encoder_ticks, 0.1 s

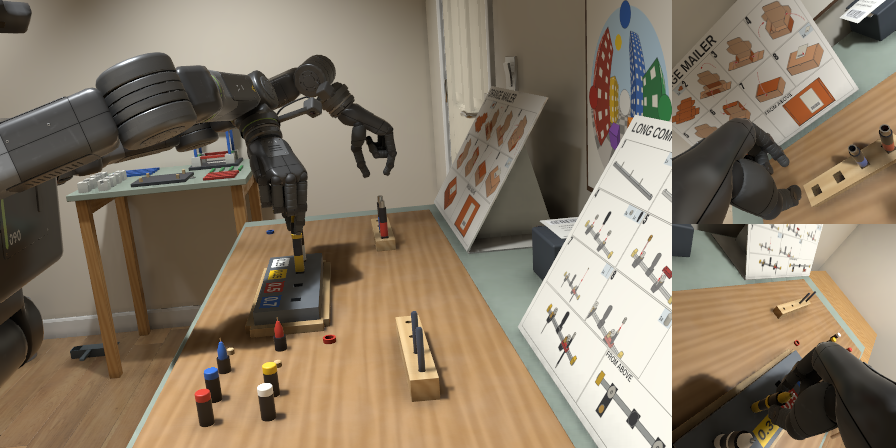R joints 113 -7 -99 72 87 -114 139, 494 37 121, 0 0 -100, 41 -91 0, 5, tips 15 32 125, 16 59 126, 6 45 64, -10 42 58, -21 41 52. L joints 97 51 -75 74 72 -72 23, 644 356 139, 0 0 -100, -100 0 0, 13, tips 15 -27 125, 15 -67 125, 6 -43 74, -10 -40 66, -21 -39 60. Torso joints 230. Base. Camera 581 -996 371, -2 97 -24, 100 0 -10
3336,1972,916,2871,3035,755,3627,5,15,32,125,16,59,126,6,45,64,-10,42,58,-21,41,52,3151,2624,1199,2890,2866,1232,2311,13,15,-27,125,15,-67,125,6,-43,74,-10,-40,66,-21,-39,60,230,0,0,2048

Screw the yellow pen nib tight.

3345,2011,919,2955,2990,807,3536,6,16,31,124,16,60,126,6,45,63,-10,42,56,-22,41,51,3151,2624,1199,2891,2866,1231,2311,13,15,-27,125,15,-67,125,7,-44,73,-10,-40,66,-21,-39,59,230,0,0,2048
